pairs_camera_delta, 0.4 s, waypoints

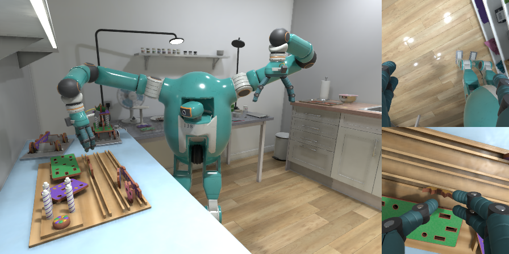R -416 77 899, 11 93 36, 74 16 -65, 19, tips 0 -19 146, 12 18 147, -12 17 147. L 341 -118 923, 0 97 25, -100 -1 3, 126, tips 0 75 145, 12 -74 147, -12 -74 147. Base. Camera 414, 0 -97 -25

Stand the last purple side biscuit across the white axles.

R: position x=+76 y=+13 z=-53 rotation rx=+1.9 ry=-24.9 rz=-7.4 thumb thumb_x=+0 thumb_y=-1 thumb_z=+0 index index_x=+0 index_y=+0 index_z=+0 middle middle_x=+0 middle_y=+1 middle_z=+0 | L: position x=+0 y=+0 z=+0 rotation rx=-0.1 ry=+0.0 rz=+0.0 | base forward=+0 left=+0 turn_left=+0.0
